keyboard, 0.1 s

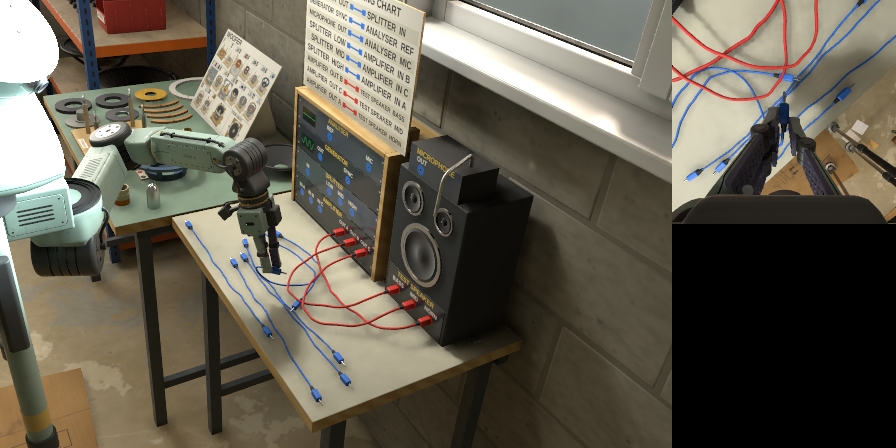R -89 854 1211, 21 98 -6, -26 0 -96, 11. Base. Camera 954, 4 52 85, 100 -7 0

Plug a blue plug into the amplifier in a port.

> f1 w23 q3 x11
